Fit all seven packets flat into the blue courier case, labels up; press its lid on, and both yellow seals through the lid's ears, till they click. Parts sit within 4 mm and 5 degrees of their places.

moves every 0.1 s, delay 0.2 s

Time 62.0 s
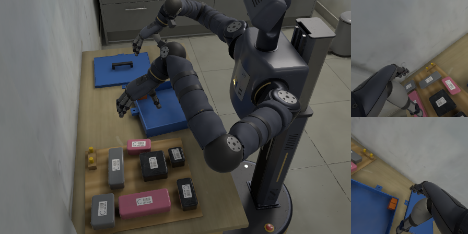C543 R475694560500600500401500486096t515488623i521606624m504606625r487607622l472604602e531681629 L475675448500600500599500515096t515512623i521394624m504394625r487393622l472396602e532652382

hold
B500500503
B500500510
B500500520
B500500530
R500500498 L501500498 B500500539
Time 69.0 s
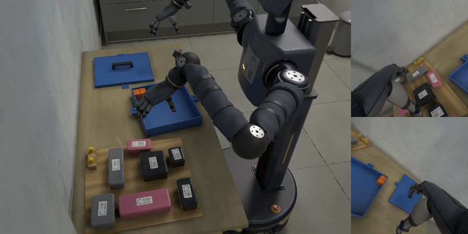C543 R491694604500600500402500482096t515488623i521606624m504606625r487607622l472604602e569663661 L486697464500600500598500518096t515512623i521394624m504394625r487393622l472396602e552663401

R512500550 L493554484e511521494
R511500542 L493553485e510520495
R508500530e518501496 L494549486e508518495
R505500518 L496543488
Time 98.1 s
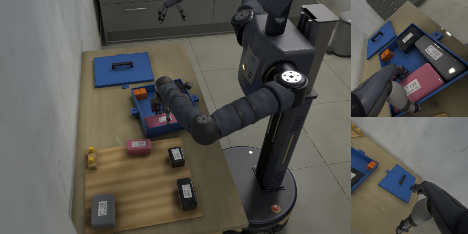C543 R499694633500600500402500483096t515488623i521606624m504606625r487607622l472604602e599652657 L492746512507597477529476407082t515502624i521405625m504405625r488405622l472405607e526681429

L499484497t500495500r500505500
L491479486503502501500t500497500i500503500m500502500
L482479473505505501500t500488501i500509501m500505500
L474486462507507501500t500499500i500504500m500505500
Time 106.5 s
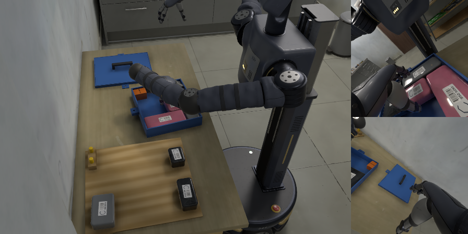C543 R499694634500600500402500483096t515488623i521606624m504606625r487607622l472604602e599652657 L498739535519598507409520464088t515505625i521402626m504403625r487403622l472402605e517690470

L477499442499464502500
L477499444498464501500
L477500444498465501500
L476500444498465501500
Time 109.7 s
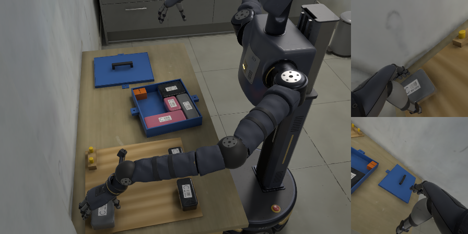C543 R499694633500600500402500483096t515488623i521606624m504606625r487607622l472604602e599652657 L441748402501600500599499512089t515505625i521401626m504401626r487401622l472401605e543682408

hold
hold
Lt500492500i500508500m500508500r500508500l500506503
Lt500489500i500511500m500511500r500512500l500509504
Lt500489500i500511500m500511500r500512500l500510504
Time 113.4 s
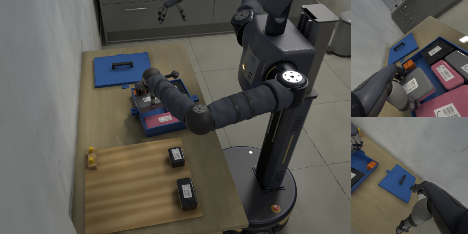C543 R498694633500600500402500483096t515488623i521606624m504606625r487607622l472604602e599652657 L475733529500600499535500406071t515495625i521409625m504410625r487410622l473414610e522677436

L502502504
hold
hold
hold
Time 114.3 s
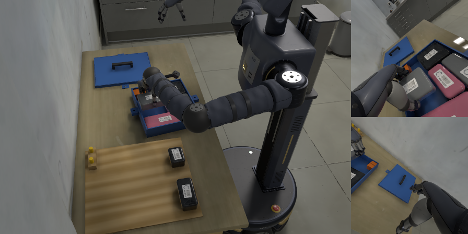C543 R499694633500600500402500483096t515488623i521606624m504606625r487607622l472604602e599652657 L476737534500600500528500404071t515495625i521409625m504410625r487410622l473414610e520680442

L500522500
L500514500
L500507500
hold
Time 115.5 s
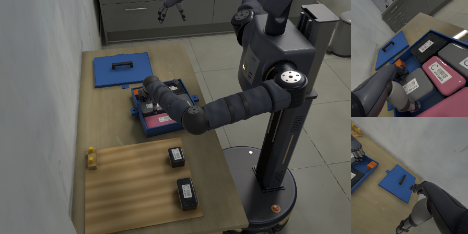C543 R498694633500600500402500483096t515488623i521606624m504606625r487607622l472604602e599652657 L476749534502600495528494404075t516498625i521408626m504408625r487409622l473413610e520685445

L503496492t500502500l500495498
L504498488i500501500
L504500487
L502500491
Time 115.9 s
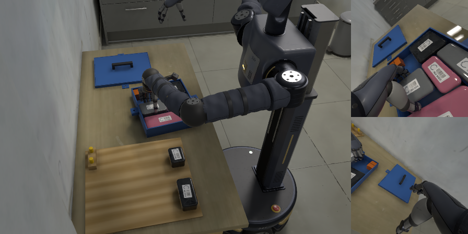C543 R498694634500600500402500483096t515488623i521606624m504606625r487607622l472604602e599652657 L477746531505599484529483406081t515500625i521404626m504405625r487405622l473409608e518680448

Li500501500
L500500500499500500500
hold
hold
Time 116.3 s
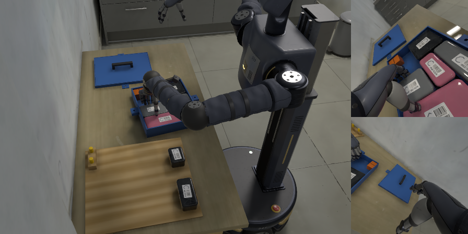C543 R499694633500600500402500483096t515488623i521606624m504606625r487607622l472604602e599652657 L478746528505599484529484406081t515501625i521405625m504405625r487405622l473409609e519680445

L501491499t500497500i500504500m500504500r500504500l499499500
L502482497500499500500t500496500i500501500m500505500r500505500e500488496
L505477485501490500500m500505500r500505500e506480479
L511477470502481501500i500502500m500501500e513478462
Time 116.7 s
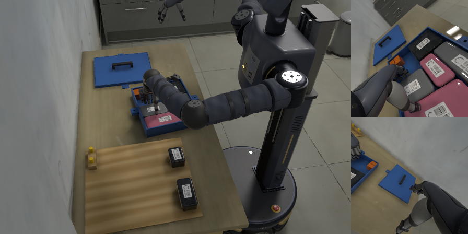C543 R498694633500600500402500483096t515488623i521606624m504606625r487607622l472604602e599652657 L478744528505599484530483406077t515499625i521407625m504407625r487407622l473409609e519679445

L516485456503473502500t500490500i500508500m500502500e521480452
L518494448503469502500t500498500i500502500m500501500
L519498447503467502500t500487500i500506501m500505500
L520500448503466502500t499504500i500499500m500501500
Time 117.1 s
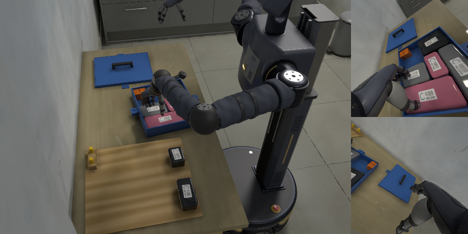C543 R499694633500600500402500482096t515488623i521606624m504606625r487607622l472604602e599652657 L484736514507599489558487420067t516493625i521412625m504410625r487410622l472409608e525671430

L520500447502466502500
L520501447502467503500
L520501447501467503500m500499500e536503469
L520503448500467503500
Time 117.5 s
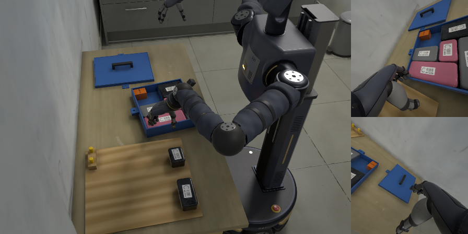C543 R499694633500600500402500483096t515488623i521606624m504606625r487607622l472604602e599652657 L493736491506600497591493458067t515494625i521412626m504412625r487410622l472409608e540670410

L518504452500469503500
L516507458500473502500
L511509471499481501500
L506510483499489500500
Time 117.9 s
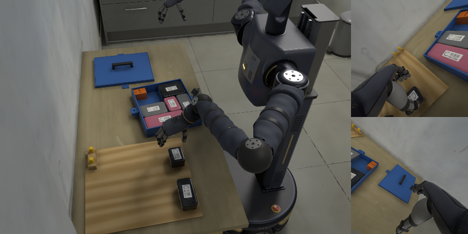C543 R499694633500600500402500483096t515488623i521606624m504606625r487607622l472604602e599652657 L501737469501600501600499505069t514495625i521411625m504411625r487410622l472409608e556673397

L502507492499495500500
hold
hold
hold
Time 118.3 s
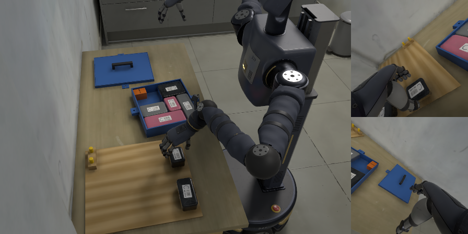C543 R498694633500600500402500483096t515488623i521606624m504606625r487607622l472604602e599652657 L504740462499600500598501520069t514495625i521411625m504411625r487410622l472409608e562676394

L501508500
L501516500500500499500e496504503
L500519500
L499517500
L500512500
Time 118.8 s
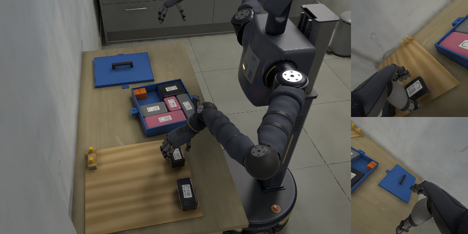C543 R499694633500600500402500483096t515488623i521606624m504606625r487607622l472604602e599652657 L504744462500600500598500520069t514495625i521411625m504411625r487410622l472409608e561677395

L501506500
hold
hold
L500500500
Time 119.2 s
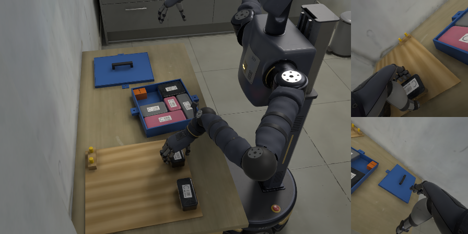C543 R499694633500600500402500483096t515488623i521606624m504606625r487607622l472604602e599652657 L504749462500600500598500520069t514495625i521411625m504411625r487410622l472409608e561679395

hold
Lt501498500i500504500m500504500r500504500l500504501
Lt501490500i500512500m500512500r500512500l500512501
Li500512500m500512500r500512500l500512500
Lt500490500i500510500m500510500r500511500l500509499
Lt500501500i500500499m500500499
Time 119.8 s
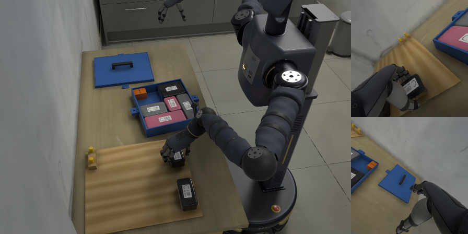C543 R499694633500600500402500483096t515488623i521606624m504606625r487607622l472604602e599652657 L504749462500600500598500520062t515493625i521416625m504416625r487415622l472414610e560679396

Lt500489499i500504499m500501499r500501500
Lt501477497i500509499m500503499r500502499
Lt501469494i500513498m500507498r501503499
L500499500t501472494i500514498m500508498
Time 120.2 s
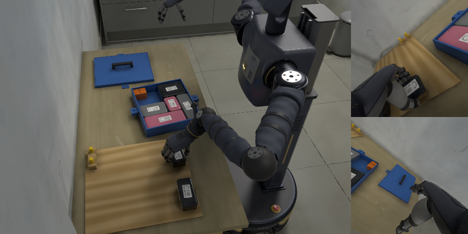C543 R499694633500600500402500483096t515488623i521606624m504606625r487607622l472604602e599652657 L504749462500600500598500520054t516490625i521421625m504421625r487423622l473423609e560679396

L500491500t500471494i499518497m500511498l500503500
L500481501
L498468506
L495461514e486480507
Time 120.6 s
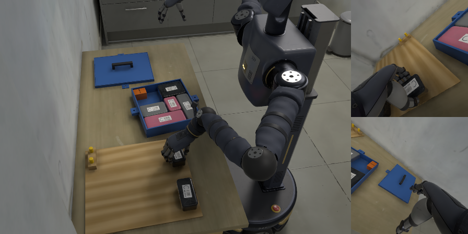C543 R498694633500600500402500483096t515488623i521606624m504606625r487607622l472604602e599652657 L504748462501600500598499520051t516487624i521421625m504421625r488422622l472424609e561679395

L489470530499499500500e465485520
L483484545499498500500e449494534
L480494553500498500500e447498544
L480498554500498500500e450501548
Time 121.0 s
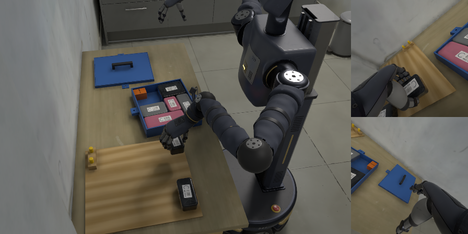C543 R499694633500600500402500483096t515488623i521606624m504606625r487607622l472604602e599652657 L501734469500600500598500520051t516487625i520421625m503422625r488422621l472426609e553672399

L481499553500498500500e457502550
L481499553500498500500e463502551
L481500553e469503551
L481500554500499501500e474504553
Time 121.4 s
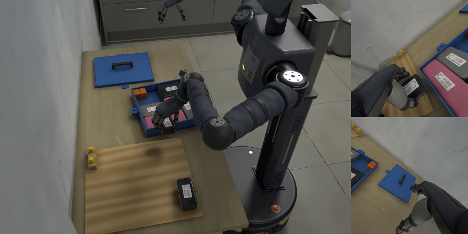C543 R498694633500600500402500483096t515488623i521606624m504606625r487607622l472604602e599652657 L492732493500600499597500524051t516487625i520421625m503422625r488422621l472426609e531672420

L481500554501498501500e479504553
L481500554501498500500t499470494e483502556
R501500500 L481500553500498500500
L481500552500498501500e493513553
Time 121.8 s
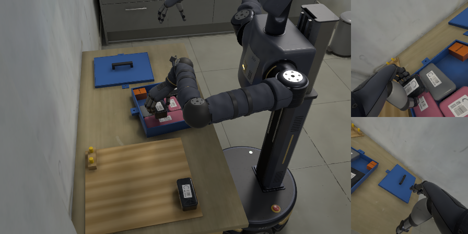C543 R498694633500600500402500483096t515488623i521606624m504606625r487607622l472604602e599652657 L483732516500600499597500526051t516487625i520421625m503422625r488422621l472426609e519674443

L482502548e497516550
L485504540500499501500e500511544
L489505527
L493505516
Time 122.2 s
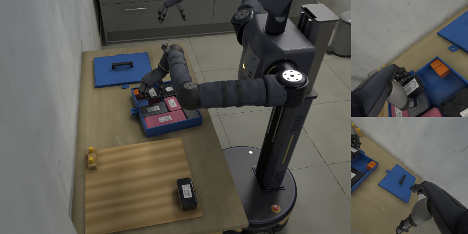C543 R499694633500600500402500483096t515488623i521606624m504606625r487607622l472604602e599652657 L475733539501600499596499529051t515487625i520422625m503422625r488422621l472426609e515678468

L497504506501500501500
hold
hold
hold
